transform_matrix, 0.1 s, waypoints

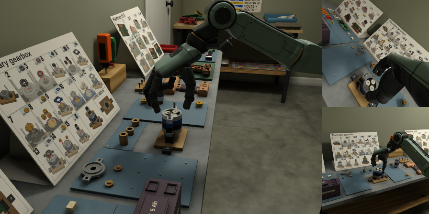R 572 -60 105, 0 0 -100, 100 -7 0, 63, tips 20 15 149, 31 97 150, 9 98 150, -13 49 80. Camera 753 659 437, -19 -89 -42, -98 21 0
matrix: 0.071 0.997 -0.004 0.572 0.997 -0.071 0.004 -0.060 0.003 -0.004 -1.000 0.105; gripper: 0.063; thumb: 0.020 0.015 0.149; index: 0.031 0.097 0.150; middle: 0.009 0.098 0.150; ring: -0.013 0.049 0.080

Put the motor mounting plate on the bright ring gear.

matrix: 0.082 0.997 -0.009 0.594 0.997 -0.081 0.010 -0.048 0.009 -0.009 -1.000 0.127; gripper: 0.064; thumb: 0.020 0.016 0.149; middle: 0.008 0.098 0.150
